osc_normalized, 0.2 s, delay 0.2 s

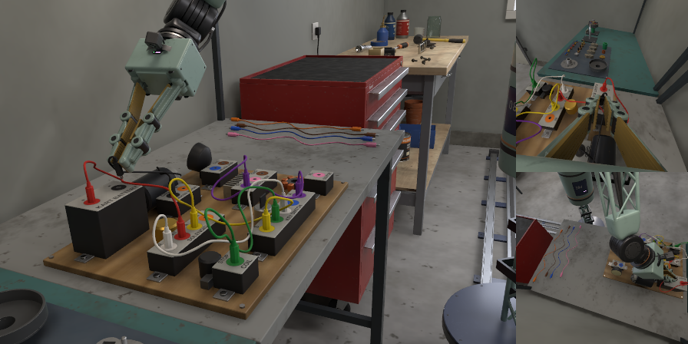R 1090 209 147, 44 63 -64, 82 -57 1, 11. Base. Camera 1008 1031 397, -17 -92 -34, -98 20 -5

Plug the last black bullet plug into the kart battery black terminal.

[0.004, -0.001, -0.002, 0.020, -0.016, 0.071, 1.00, 0.000, 0.000, 0.000]
